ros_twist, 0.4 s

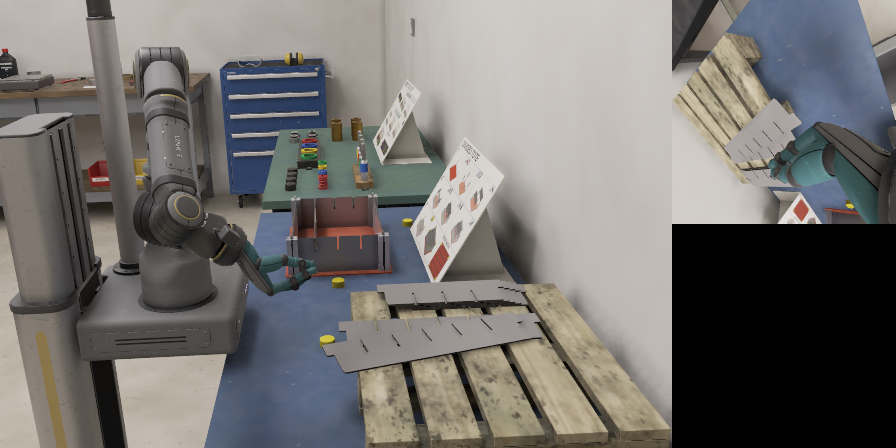R 315 -231 1032, 97 24 2, 2 2 -100, 0, tips 12 35 105, 20 41 105, 5 42 105. Base. Camera 331 -1241 1444, 3 95 -32, 100 -4 -3

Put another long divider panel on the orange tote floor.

twist: {linear: {x: -0.011, y: -0.003, z: -0.007}, angular: {x: -0.02, y: 0.02, z: -0.02}}
gripper: {position: 0.000}
thumb: {thumb_x: 0.000, thumb_y: 0.000, thumb_z: 0.000}
index: {index_x: 0.000, index_y: 0.000, index_z: 0.000}
middle: {middle_x: 0.000, middle_y: 0.000, middle_z: 0.000}
cmd_vel: {linear: {x: 0.000, y: 0.000}, angular: {z: 0.000}}
